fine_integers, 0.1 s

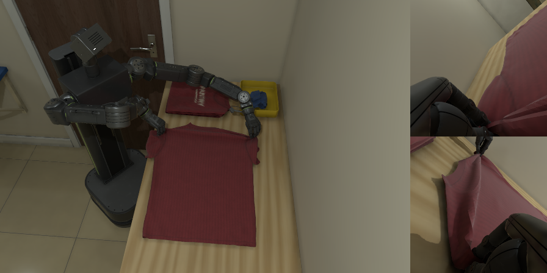R 285 162 25, 10 4 -99, 93 36 11, 0, tips 13 34 104, 19 43 106, 3 41 106, -11 39 103, -23 40 92. L 646 461 28, 37 -20 -91, -80 43 -42, 0, tips 13 -30 106, 18 -42 105, 3 -39 106, -10 -38 103, -23 -40 92. Base. Camera 1211 -473 1265, -45 47 -76, 72 70 1
28533,16202,2460,17343,25415,1362,0,1277,3409,10425,1875,4343,10594,260,4095,10624,-1070,3851,10253,-2276,3960,9217,64574,46125,2809,-14707,24612,-5435,0,1349,-3046,10585,1817,-4196,10543,313,-3894,10580,-1026,-3837,10260,-2339,-4012,9197,0,0,0

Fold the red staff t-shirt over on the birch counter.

28528,16097,2435,17329,25450,1323,3,1915,7366,7581,1366,1582,9008,484,2709,9786,-1065,3881,10246,-2312,4001,9214,64698,46086,2810,-14709,24596,-5423,0,2004,-7637,7551,1439,-1622,9087,543,-2631,9798,-1025,-3919,10257,-2334,-4068,9198,-395,452,-9
